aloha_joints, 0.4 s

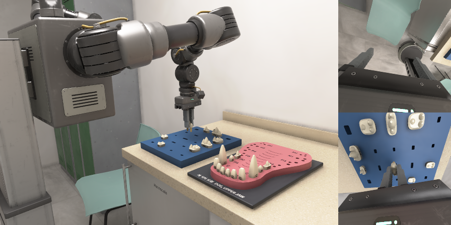R joints 100 12 -110 99 -70 7 83, 504 -93 98, 0 0 -100, -100 -7 0, 14. L joints -23 130 19 118 -63 27 140, 414 458 268, 0 0 -100, 0 -100 0, 110. Torso joints 811. Base. Camera -233 -853 400, 62 75 -23, 76 -65 -5
[-0.396, 2.273, 0.331, 2.062, -1.102, 0.479, 2.436, 1.00, 1.744, 0.208, -1.926, 1.735, -1.230, 0.114, 1.446, 0.13, 0.811, 0.000, 0.000, 0.000]

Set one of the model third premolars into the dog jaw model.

[-0.396, 2.272, 0.330, 2.061, -1.102, 0.479, 2.434, 1.00, 1.820, 0.435, -1.977, 1.871, -1.222, 0.130, 1.083, 0.00, 0.811, 0.000, 0.000, 0.000]
